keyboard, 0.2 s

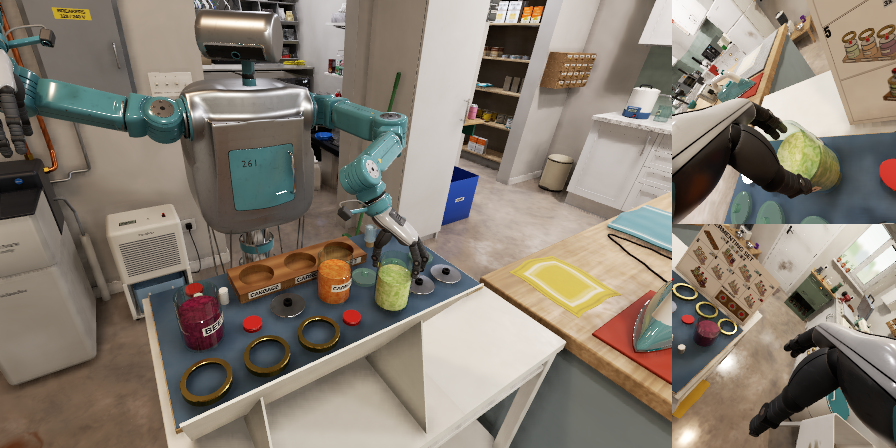R -514 174 567, 0 100 0, 51 0 -86, 96, tips 15 -12 123, 21 106 124, 4 106 125. L 153 457 632, 0 100 0, -93 0 36, 73, tips 15 -4 125, 21 -92 126, 4 -92 125. Base. Camera 1480, 2 49 87, 100 -4 0

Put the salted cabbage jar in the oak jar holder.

L> a4 r41 w1 e8 x15
